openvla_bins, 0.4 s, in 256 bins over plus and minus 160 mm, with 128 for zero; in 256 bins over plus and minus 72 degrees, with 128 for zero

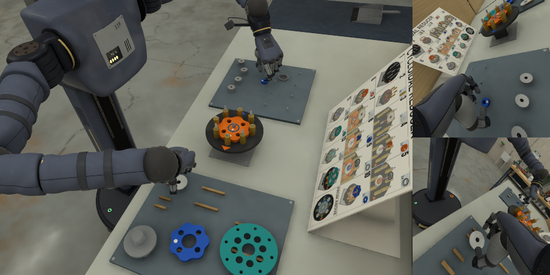R -77 107 842, 10 68 73, 10 -74 67, 27, tips 15 18 110, 16 76 110, 6 44 72, -10 40 64, -21 39 58. L 197 -209 1101, 10 68 73, -30 -68 67, 20, tips 16 -22 106, 17 -71 108, 6 -43 75, -10 -40 66, -21 -39 59. Base. Camera 707, -9 -68 -73

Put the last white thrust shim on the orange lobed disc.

130 138 140 128 128 128 84 128 128 127 128 128 128 128 128 128 128 128 128 128 128 128 128 128 128 128 128 128 53 128 128 128 128 128 128 128 128 128 128 128 128 128 128 128 128 128 128
